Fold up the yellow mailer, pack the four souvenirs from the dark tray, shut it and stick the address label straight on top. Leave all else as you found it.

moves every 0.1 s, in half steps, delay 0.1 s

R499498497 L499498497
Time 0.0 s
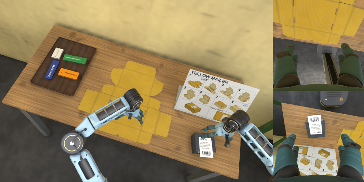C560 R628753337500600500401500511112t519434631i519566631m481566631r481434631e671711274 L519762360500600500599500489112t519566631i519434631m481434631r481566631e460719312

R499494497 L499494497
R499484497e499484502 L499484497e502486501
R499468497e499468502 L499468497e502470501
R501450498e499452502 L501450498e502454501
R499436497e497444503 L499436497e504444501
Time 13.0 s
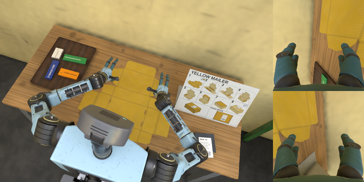C560 R568786426509553584524417550112t519434631i519566631m481566631r481434631e597753312 L492786448537553576494583445112t519566631i519434631m481434631r481566631e406754366

R502576501 L500576500e519520490
R500556494 L498558493
R495532485 L496534483
R493516474 L492516476
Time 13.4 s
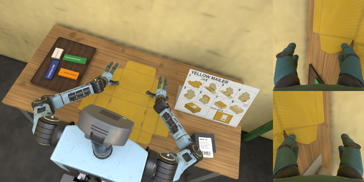C560 R568799427509553584524417550112t519434631i519566631m481566631r481434631e593757311 L492800449537553576494583445112t519566631i519434631m481434631r481566631e410757364

R489508466 L489508466
R489504462r500494498 L488504463r500507498
R491502469r500492497 L490502470r500509497
R495502481r500490496 L495502481r500511496
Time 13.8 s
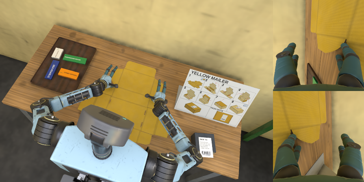C560 R567801423509553584524417550112t519435631i519566631m481566631r481441633e594758308 L491801445537553576493584446112t519565632i519434631m481434631r481559634e408759361

Rr500489496 Lt500502499r500513495
Rt500498499r500488495 Lr500514494
Rr500486495 Lr500515494
Rr500485494 Lt500502499r500516493
Rt500498499r500484494 Lr500517493 B496500500
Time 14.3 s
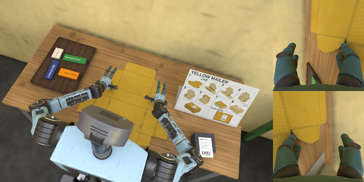C560 R566801421509553585524416550112t519434631i519566631m481566631r481440633e594759306 L491801443537552577493584446112t519565631i519434631m481434631r481560633e406759360

Rr500484493 Lt500502499r500518492 B484500499
Rr500482492 Lt500503499r500519491 B468501498
Rt500497499r500480491 Lr500521490 B454502497
Rt500496499r500478490 Lr500523489 B447502497
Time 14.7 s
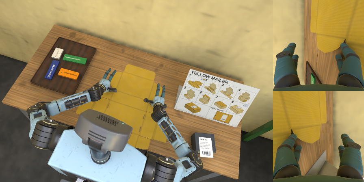C560 R564801413509553584524417550112t519436631i519566631m481566631r481441634e593758300 L489801435538553576493584446112t519565631i519434631m481434631r481559633e404759354

Rr500478489 Lr500523489 B447501497
Rt500499500r500480490 B454501497
Rt500502501 Lt500499501r500519491 B466501498
B483501499
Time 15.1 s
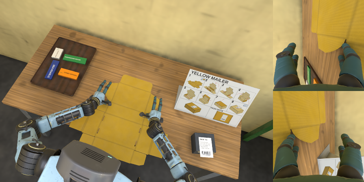C560 R559800391510552585524416549112t519432631i519566631m481566631r481434631e586759279 L483800414538552576493584446112t519568630i519434631m481434631r481565631e399759335

Rr500483491
Rr500483491 Lt500499500r500518491
hold
hold
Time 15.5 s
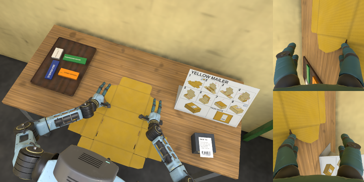C560 R558800389510553584524417550112t519434631i519566631m481566631r481432630e585758275 L483800412538553576492583445112t519566631i519434631m481434631r481567631e397758331

Rr500485492
Lr500516491
Rr500485493
hold
Rr500486493
hold
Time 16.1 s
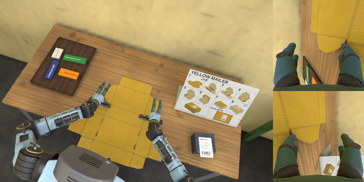C560 R558800389510554584524417550112t519434631i519566631m481566631r481433631e585758275 L483800411538554575492583445112t519566631i519434631m481434631r481567631e397758332

Lr500516491
hold
R500500504500500500500t500503500i500497500m500497500r500494496 L500500504500500500500t500497500i500504500m500504500r500507495
R497480503500496496500t500512500i500488500m500488500r500510500 L499478508495498496500t500488500i500512500m500512500r500491499
R492452499497490490500r500512500 L495450513490494492500t500488500i500512500m500512500r500488500
R471442480497472475500t500510499i500489499m500489499r500515501 L491444514474484477500t500489500i500511500m500511500r500484502
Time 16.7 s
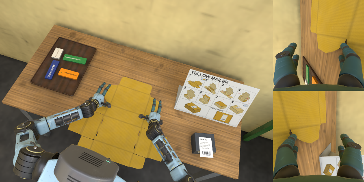C560 R558800389510555583524417551108t519438632i519563631m481563631r481433630e585758275 L483800412538555575492582444108t519562631i519438631m481438631r481567629e397758332

R449454455492454459500t500510499i500489499m500489499r500513500 L488460508454472463500t500489500i500511500m500511500r500485501
R432480437489438444500t500511500i500489500m500489500r500513500 L487484506439464451500t500488500i500511500m500511500r500486501
R423496432486430437500t500512500i500488500m500488500r500513500 L490498509431460446500t500489500i500511500m500511500r500488500
R420506431485424434500t500512500i500487500m500487500r500513500 L489506511429458445500t500489500i500511500m500511500r500488500
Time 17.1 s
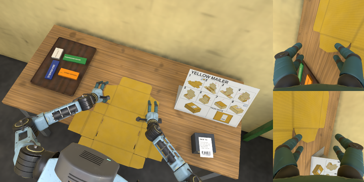C560 R551792384504556583497417556080t519452631i519549631m481549631r481450631e590752275 L481793414539563568514569429079t519547631i519452631m481452631r481549631e396755334

R414508428483422433500t500511500i500488500m500488500r500513500 L488506510427458444500t500490500i500511500m500511500r500489500e510494512
R415508427483422432500t500506500i500491500m500491500 L488506510427458444500t500495500i500509500m500509500r500495500
R413508426483422432500t500502500i500498500m500498500r500502500e509468533 L486504509429458445500t500496500i500505500m500505500r500495500
R413508426483422432500t500506499i500491499m500491499r500509499e503472542 L488506510429458445500
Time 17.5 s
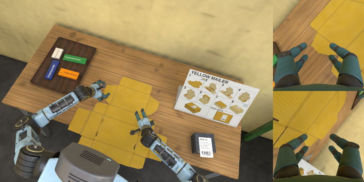C560 R538794373492563577445433550054t519465631i519535631m481535631r481464631e594747275 L479795416547573550548526416056t519535631i519463631m481463632r481537631e398755336

R413508426483422432500t500518496i500475494m500475494r500525494 L488508510429458445500t500491498i500511498m500511498r500487498
R411508425483424432500t500504500i500494500m500494500r500506500 L488508510429458445500t500498499i500504499m500504499r500497499
R408510422485428434500t500496501i500505501m500505501r500495501 L486508508429458445500t500501500i500501500m500500499r500499500
R401516417487434439500t500490502 L486508508429458445500i500496501m500496501r500504501
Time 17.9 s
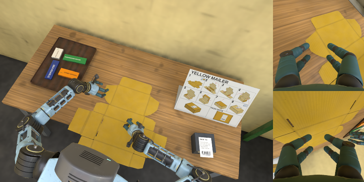C560 R524795361488573567409465521027t519477629i519520629m481520629r481479629e594743282 L478796417560573533567475430042t519529630i519471631m481471631r481529630e400756336

R392522412490444449500i500509501m500509501 L486510508429458445500
R388530408495460464500 L486510508429458445500i500498500
R387534410500476478500r500499500e420550546 L486510508429458445500
R399536416502488490500 L490510505437462452500
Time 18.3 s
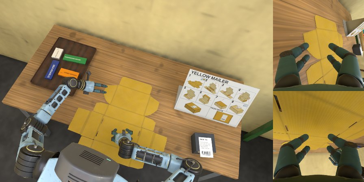C560 R507799347490580559401495491049t519467631i519532631m481532631r481467631e585747292 L476798419576562521565432466050t519533631i519467631m481467631r481533631e404758336

R414532428504494495500 L492508503447468460500
R442522450504498500500 L496506500465478474500
R468512473
R488504487 L500500500493494495500
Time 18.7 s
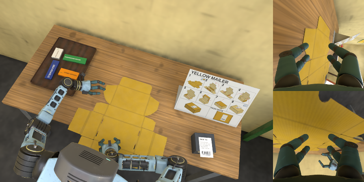C560 R493804335491579560401500485049t519467631i519533631m481533631r481467631e574755296 L474799420586548519548412503050t519533631i519467631m481467632r481533631e408760336

hold
hold
hold
hold
hold
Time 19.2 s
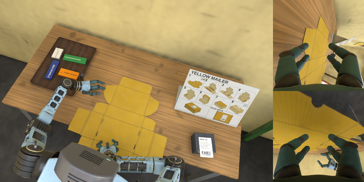C560 R491805333491579561401500485049t519467631i519533631m481533631r481467631e572756296 L474799420586546520546411506050t519533631i519467631m481467632r481533631e408760336

R503500499
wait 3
R501522498 L506508496
R501544498 L511520494
R499556497 L516528491
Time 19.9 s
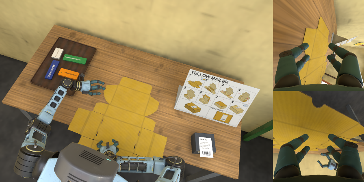C560 R491805334491579561401500485049t519467631i519533631m481533631r481467631e572756296 L474799420586546520546412506050t519533631i519467631m481467632r481533631e409760336

R501550498 L523530492
R501534496 L548520493
L573508494503502499500
L582488488509506499500
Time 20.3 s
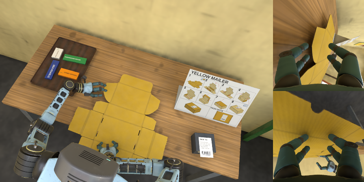C560 R491813334491579561401500485050t518467631i519533631m481533631r481467631e571758294 L478804419586546520546411506050t519533631i519467631m481467632r481533631e412761336

R503500503 L572474480520512499500
R506490528506500502500 L547462473526516499500
R511482560512500502500 L525460469529518498500
R515482583523500502500e511480517 L508460469529520498500
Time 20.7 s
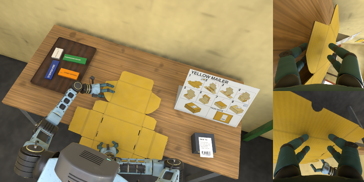C560 R492814334491578561401500485049t519468631i519533631m481533631r481467631e572758294 L490801417588544519546411497050t519533631i519467631m481467632r481533631e416762336

R517486590531500503500e508484514 L501462468529520498500
R516494587539500504500e504492506 L500464468531520497500
R514504580542500508500t500497501e501502498 L498466465531520497500
R511510562532498506500t500494502 L496462455540524496500
